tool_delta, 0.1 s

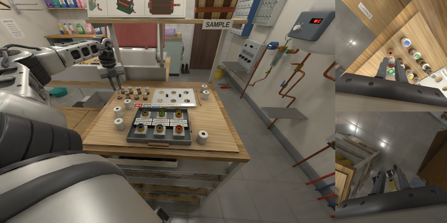R 441 254 36, 0 100 0, 62 0 -78, 32. L -282 311 556, 0 100 0, 86 0 51, 21. Base. Head 38 41. Camera 399, 0 66 75, 100 0 0

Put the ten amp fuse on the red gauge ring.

R500500500 L472510470500500500479 B500500500
